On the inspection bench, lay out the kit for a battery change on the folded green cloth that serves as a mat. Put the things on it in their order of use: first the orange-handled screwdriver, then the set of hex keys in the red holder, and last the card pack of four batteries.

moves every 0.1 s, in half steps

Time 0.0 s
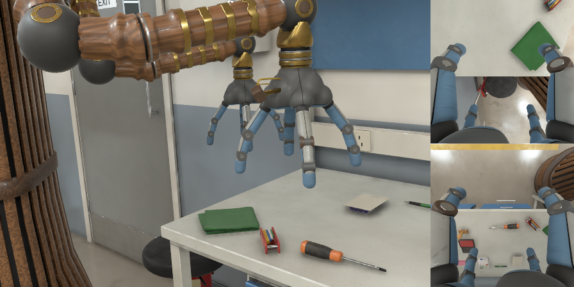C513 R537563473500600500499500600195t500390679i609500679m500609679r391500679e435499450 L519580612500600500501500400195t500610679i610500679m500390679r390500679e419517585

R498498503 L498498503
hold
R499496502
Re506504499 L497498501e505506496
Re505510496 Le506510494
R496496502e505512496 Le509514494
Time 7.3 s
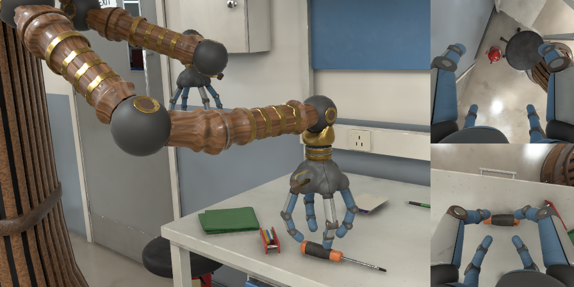C513 R555619515500600500487500599076t500452679i548500678m500548678r452500678e464540464 L477577719500600500548500412195t500610679i610500679m500390679r390500679e494518618

R499536502
R497528501
R497520501
R497510501
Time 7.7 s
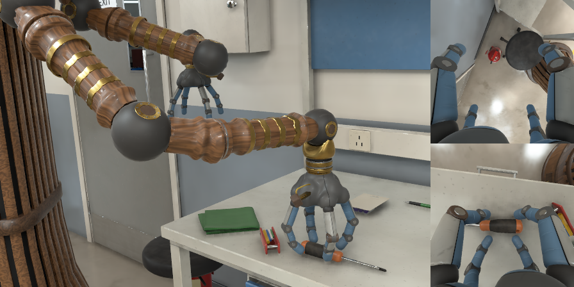C513 R555626515500600500487500599076t500452679i548500678m500548678r452500678e464542466 L477577719500600500548500412195t500610679i610500679m500390679r390500679e494518618

hold
hold
hold
R499500502t500505500i496500500m500496500r504500500
R499504502
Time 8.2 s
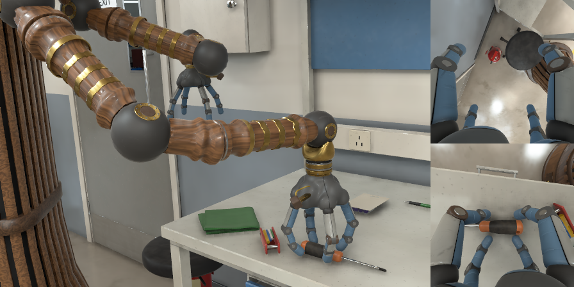C513 R555627515500600500487500599075t500453679i547500678m500547678r453500678e463542466 L477577719500600500548500412195t500610679i610500679m500390679r390500679e494518618

R497504501t500505500m500496500
R498504499t500505500i496500500m500496500r504500500
Rt500505500i496500500m500496500r504500500
Rt500505500i496500500m500496500r504500500
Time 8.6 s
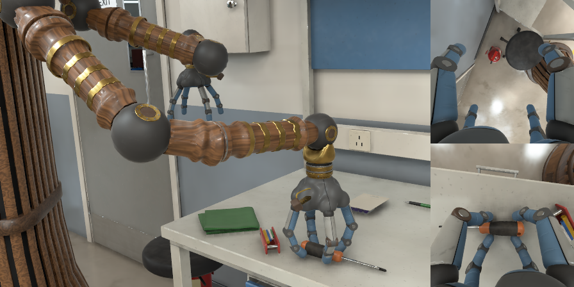C513 R555628515500600500487500599062t500460679i542500678m500542678r458500678e463543466 L477577719500600500548500412195t500610679i610500679m500390679r390500679e494518618

Rt500505500i496500500m500496500r504500500
Rt500505500i496500500m500496500r504500500
Rt500505500i496500500m500496500r504500500
Rt500505500i496500500m500496500r504500500
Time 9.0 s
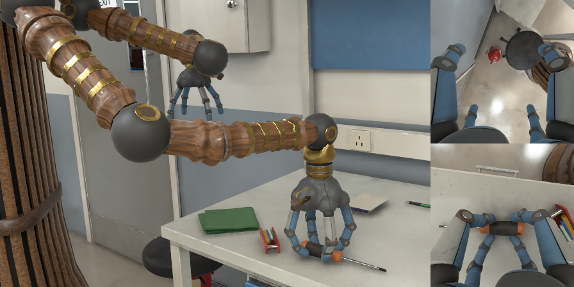C513 R555628515500600500487500599052t500466679i538500678m500538678r462500678e463543466 L477577719500600500548500412195t500610679i610500679m500390679r390500679e494518618

Rt500505500i496500500m500496500r504500500
Rt500505500i496500500m500496500r504500500
Rt500502500i496500500m500501500r504500500
Ri499500500m500499500r500500501
